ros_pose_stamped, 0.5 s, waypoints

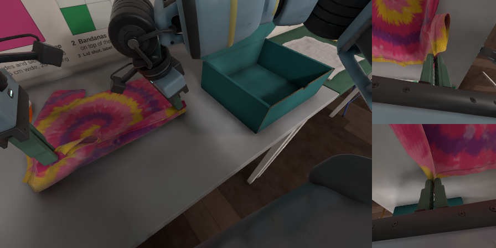R 527 -145 53, 5 -32 -95, 98 19 -1, 4. L 447 115 113, -10 -2 -99, -98 -18 11, 5. Base. Head -25 50. Camera 229 -33 350, 58 -27 -77, -42 -91 0
right_pose: {position: {x: 0.5267, y: -0.1446, z: 0.0535}, orientation: {x: 0.627, y: 0.762, z: -0.107, w: 0.123}}
right_gripper: {position: 0.0044}
left_pose: {position: {x: 0.4468, y: 0.1147, z: 0.1134}, orientation: {x: 0.767, y: -0.639, z: -0.031, w: 0.042}}
left_gripper: {position: 0.0052}
base: {forward: 0.0000, left: 0.0000, turn_left: 0.000}
head: {pan: -0.436, tilt: 0.874}

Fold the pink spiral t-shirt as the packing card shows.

right_pose: {position: {x: 0.5452, y: -0.1403, z: 0.0555}, orientation: {x: 0.623, y: 0.757, z: -0.127, w: 0.148}}
right_gripper: {position: 0.0062}
left_pose: {position: {x: 0.5079, y: 0.1268, z: 0.1166}, orientation: {x: 0.765, y: -0.638, z: -0.055, w: 0.070}}
left_gripper: {position: 0.0071}
base: {forward: 0.0000, left: -0.0003, turn_left: 0.000}
